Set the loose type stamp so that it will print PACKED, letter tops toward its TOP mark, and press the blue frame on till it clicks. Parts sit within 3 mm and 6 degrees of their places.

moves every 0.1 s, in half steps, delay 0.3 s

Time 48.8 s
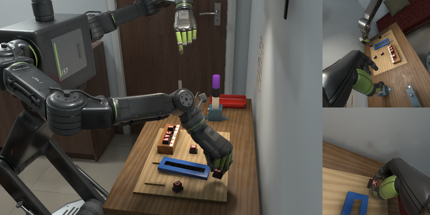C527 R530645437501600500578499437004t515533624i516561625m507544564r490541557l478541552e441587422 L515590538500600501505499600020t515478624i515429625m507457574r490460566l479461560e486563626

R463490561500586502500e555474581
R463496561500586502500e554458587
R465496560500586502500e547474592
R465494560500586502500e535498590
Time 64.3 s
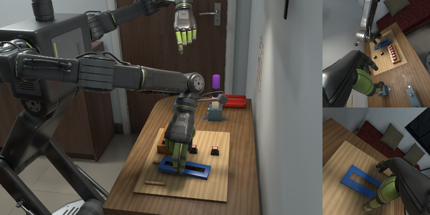C527 R509648449495600501465499406096t515488623i523606624m506600626r490540566l478539559e455574441 L515590538500600501505499600020t515478624i515429625m507457574r490460566l479461560e486562626

R498502502502498498500m500494500
R496504501t500508501i500494501m500495500
R496504499i500495500m500495500
R498506498t500505500i500495500m500495500
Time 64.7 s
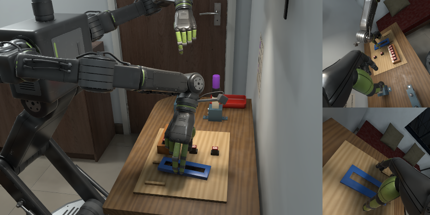C527 R509648450495600501466500406094t515491624i523601625m507601625r490540566l478539559e455575441 L515590538500600501505499600020t515478624i515429625m507457574r490460566l479461560e486562626

R498508498t500504500i500496500m500495500
R498510500t500504500i500495500m500495500
R496512499t500505500i500495500m500495500
R496514499t500504500i500496500m500495500
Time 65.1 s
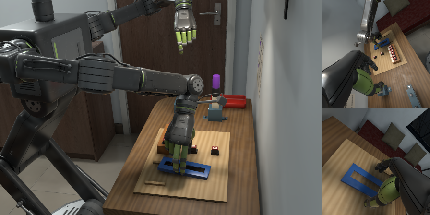C527 R509650450496600502466500406081t515499624i523595625m507595625r490540566l478539559e455576441 L515590538500600501505499600020t515478624i515429625m507457574r490460566l479461560e486562626

R496514499t500504500i500496500m500495500
R498512500t500504500i500495500m500495500
R498508500t500504500m500495500
R498504500t500504500i501495500m500495500
